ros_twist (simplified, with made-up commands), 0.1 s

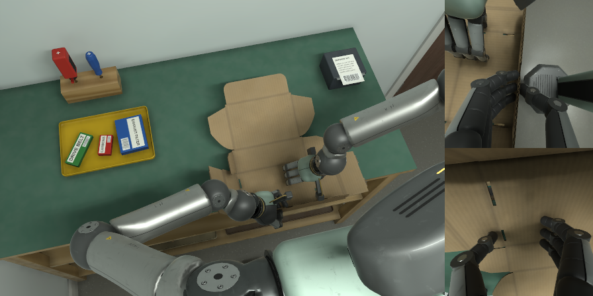R 418 -100 844, 24 6 -97, 1 100 6, 74, tips 0 -47 145, 23 45 147, 0 45 147, -23 45 147. L 309 15 881, 6 -55 -83, -100 -2 -6, 0, tips 0 7 140, 23 -9 144, 0 -9 143, -23 -10 144. Base. Camera 48 245 2004, 40 -9 -91, -22 -98 0

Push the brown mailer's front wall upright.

right_twist: {linear: {x: 0.000, y: 0.000, z: 0.000}, angular: {x: 0.00, y: 0.00, z: 0.00}}
right_gripper: {position: 0.070}
right_thumb: {thumb_x: 0.000, thumb_y: 0.000, thumb_z: 0.000}
right_index: {index_x: 0.000, index_y: 0.000, index_z: 0.000}
right_middle: {middle_x: 0.000, middle_y: 0.000, middle_z: 0.000}
right_ring: {ring_x: 0.000, ring_y: 0.000, ring_z: 0.000}
left_twist: {linear: {x: 0.000, y: 0.000, z: 0.000}, angular: {x: 0.00, y: 0.00, z: 0.00}}
left_gripper: {position: 0.000}
left_thumb: {thumb_x: 0.000, thumb_y: 0.000, thumb_z: 0.000}
left_index: {index_x: 0.000, index_y: 0.000, index_z: 0.000}
left_middle: {middle_x: 0.000, middle_y: 0.000, middle_z: 0.000}
left_ring: {ring_x: 0.000, ring_y: 0.000, ring_z: 0.000}
cmd_vel: {linear: {x: 0.000, y: 0.000}, angular: {z: 0.00}}
